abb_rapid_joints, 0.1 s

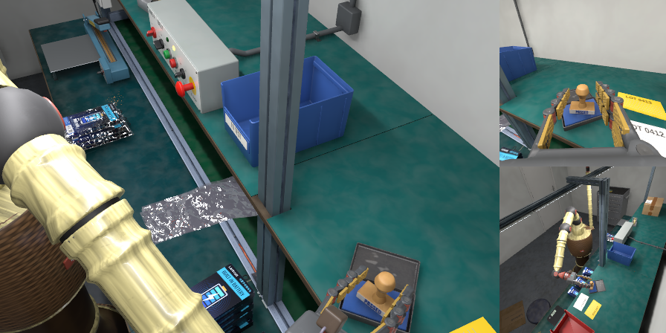R joints 23 37 55 32 79 82 54, 813 -35 431, 38 89 -23, 92 -38 5, 58. Torso joints 389. Camera 750 -435 1044, -23 67 -71, 95 32 0
MoveAbsJ [22.8,37.4,54.8,31.6,79.1,82.1,53.7], vmax, fine, tool0;
g_MoveTo 57.6;
Set_torso [388.8];

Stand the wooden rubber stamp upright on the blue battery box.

MoveAbsJ [22.6,30.8,55.4,36.1,73.5,76.4,61.0], vmax, fine, tool0;
